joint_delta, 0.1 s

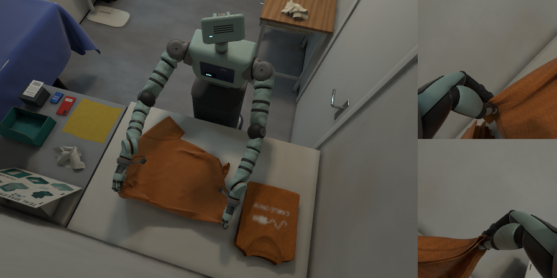R joints 71 30 -24 45 21 -30 39, 829 -249 201, 65 0 -76, 76 0 65, 0, tips 13 35 106, 18 44 106, 3 41 106. L joints 71 25 -31 27 26 -18 33, 818 255 82, 53 0 -84, -85 0 -53, 0, tips 11 -30 105, 18 -42 105, 4 -44 106. Torso joints 219. Base. Camera 950 214 1315, -40 -12 -91, -31 95 1

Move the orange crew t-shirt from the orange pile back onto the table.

R455520510599508434531500t502526489i498484492m501492495 L492505503522505477505499t508456471i495530481m500517489 B500500500
